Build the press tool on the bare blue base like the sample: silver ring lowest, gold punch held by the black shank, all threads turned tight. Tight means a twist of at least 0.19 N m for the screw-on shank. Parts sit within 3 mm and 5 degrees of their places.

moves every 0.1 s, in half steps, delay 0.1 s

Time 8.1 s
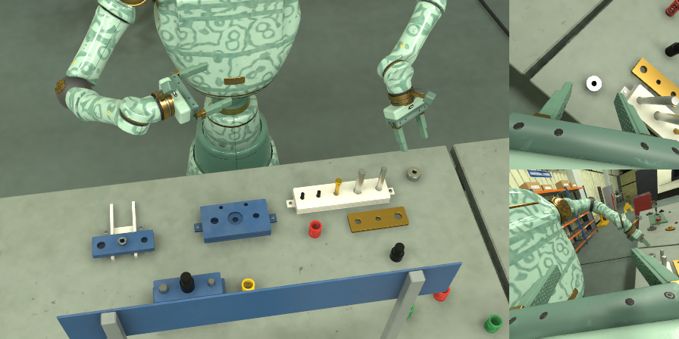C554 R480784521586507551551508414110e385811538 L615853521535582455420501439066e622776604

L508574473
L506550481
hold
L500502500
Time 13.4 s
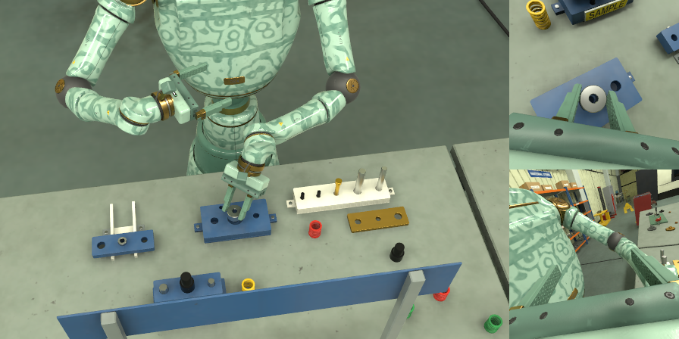C554 R480784521586507551551508414110e385811538 L491863473471582451415501552039e561817547

L503526503501500498500
L503528503
L500522503
hold
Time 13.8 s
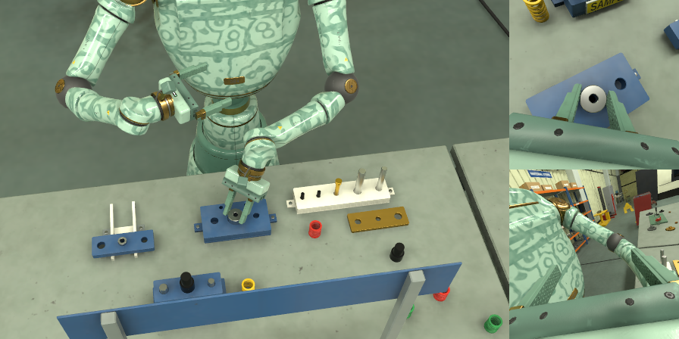C554 R480784521586507551551508414110e385811538 L492868474472583452415502552039e560818548

L500504500
hold
hold
L500500500500500500513
hold
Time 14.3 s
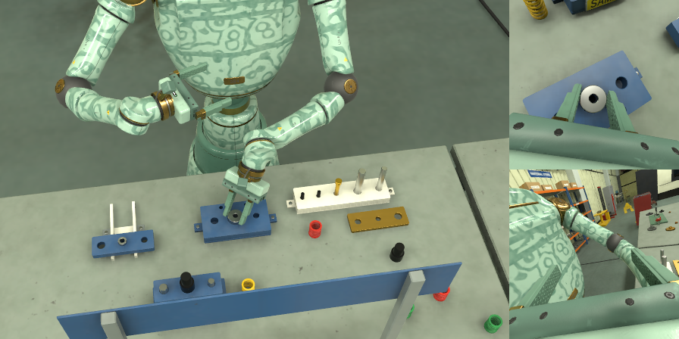C554 R480784521586507551551508414110e385811538 L491869474472583452415501552039e560818548

hold
hold
L502486501500498500500
L504464501500496500500
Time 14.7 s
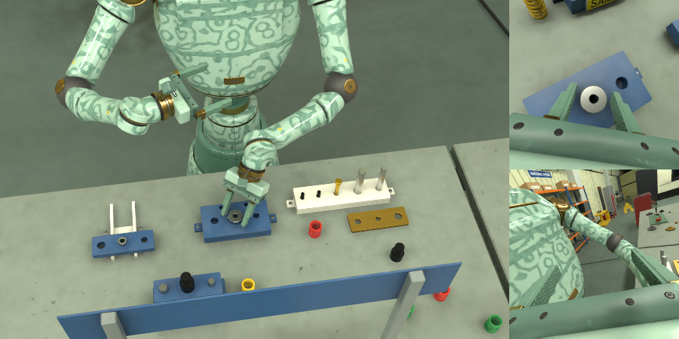C554 R480784521586507551551508414110e385811538 L492868474472583452415501552052e560818548

L525456508500490500497
L558464522500478500500
L584478531500470500489e558516537
L594488535500468500500e558518546
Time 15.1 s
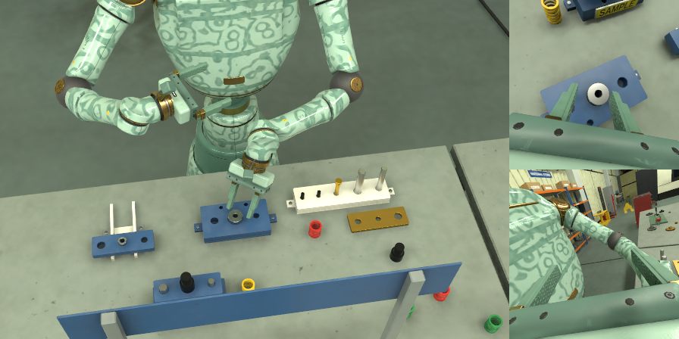C554 R480784520586507551551508414110e385811538 L499861477477583449409502542040e569819551

L597494535500466500491
L596498534500466500500
L599502536501466498497
L599502536501466498500
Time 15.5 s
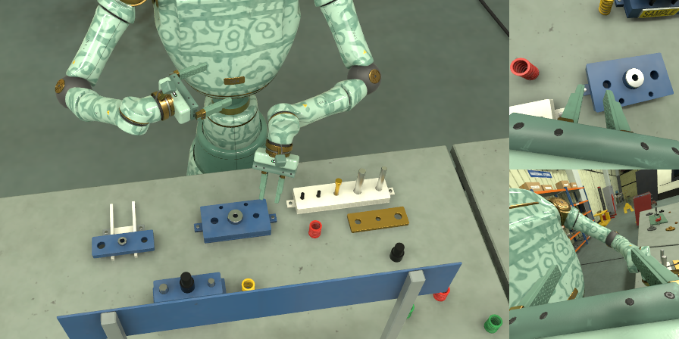C554 R480784521586507551551508414110e385811538 L520859485490582444402501519028e581821562

L597502538500466500500
L597500538498466499500
L589498533500470497500
L571498528501476498500
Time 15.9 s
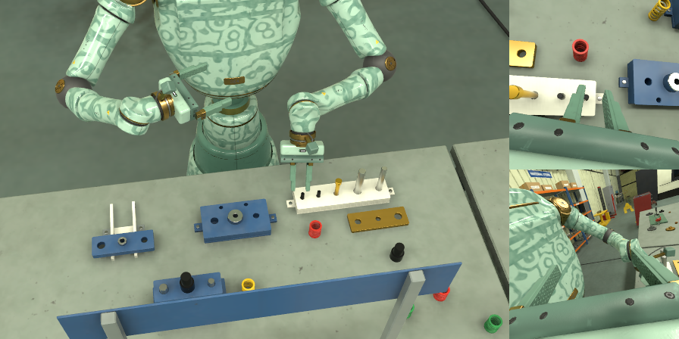C554 R480784521586507551551508414110e385811538 L542859494506582443400502492028e592819573

L546500517500484500500
L522500509500492500500
hold
hold
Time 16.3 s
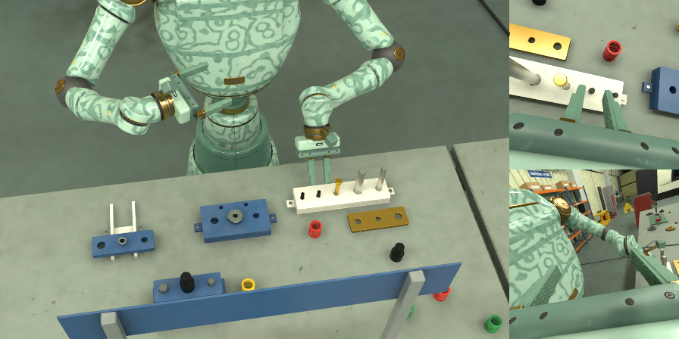C554 R480784521586507551551508414110e385811538 L549858496510582443401502485028e595818576

hold
L501520487501500498500
L503538476
L503544479
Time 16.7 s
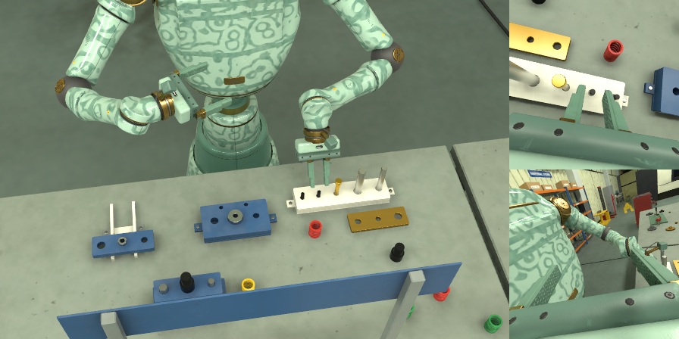C554 R480784521586507551551508414110e385811538 L549864493511582444401503485028e594819575

L501540490
L500526500
hold
hold
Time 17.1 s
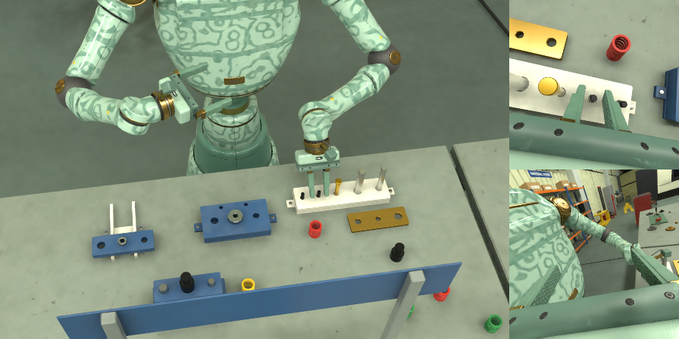C554 R480784521586507551551508414110e385811538 L549868493511582444401503485028e593820575

L500498500500500500472
hold
hold
hold
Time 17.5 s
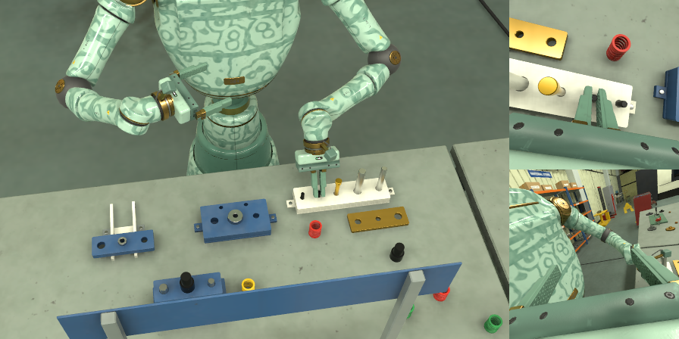C554 R480784521586507551551508414110e385811538 L549868493511582444401503485008e593820575

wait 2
L500474500e500500500
L496448499500502500500
L477436499500510500500
L453436493500520500500
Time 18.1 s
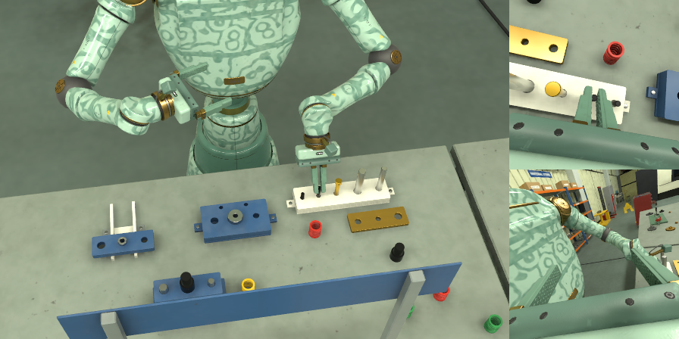C554 R480784521586507551551508414110e385811538 L547859492509582444401502488008e593819573

L426448491500526500500
L404466488500528500500
L391478487500530500500
L389486487500530500500e437510453
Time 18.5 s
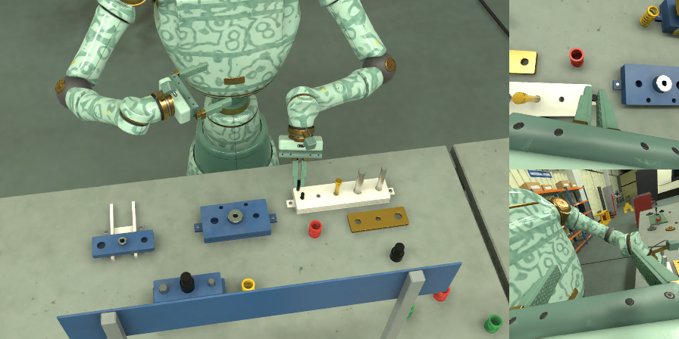C554 R480784521586507551551508414110e385811538 L528852489497583444400503508008e585819563

L389490487500530500500e435508456
L390496486500532500500e435504459
L389502487500532500500
L390506489499530502500
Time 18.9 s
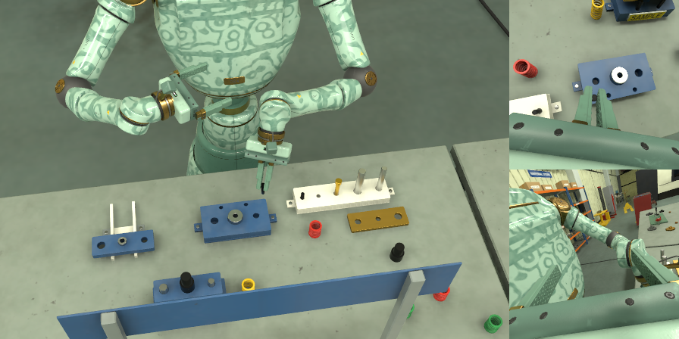C554 R480784521585507551551508414110e385811538 L504851485485583446405503531008e570820553

L392514490500530503500
L399522491502530501500
L429532493500522500500
L460540497499514502500
